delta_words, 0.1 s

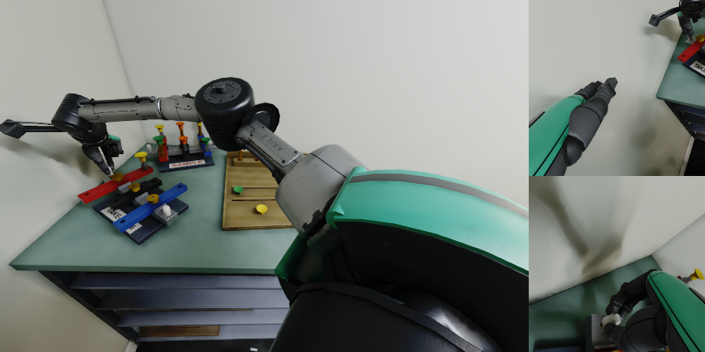R -440 345 443, -1 100 0, -55 0 84, 7, tips 15 37 124, 24 60 125, 6 59 125, -10 43 56, -22 41 51. L -344 112 -1, -1 100 -1, 82 0 -57, 29, tips 55 -104 74, 27 -143 97, 4 -154 102, -17 -143 100, -39 -120 88. Base. Head -55 31. Camera 1303, 6 58 81, 99 -11 0

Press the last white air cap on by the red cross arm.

R down 6 tipaway 0 close 7t501513496i499493497m500494497r500500500l500500500 L right 0 open 1t500500500i500501501m500501501r500498497l500498496
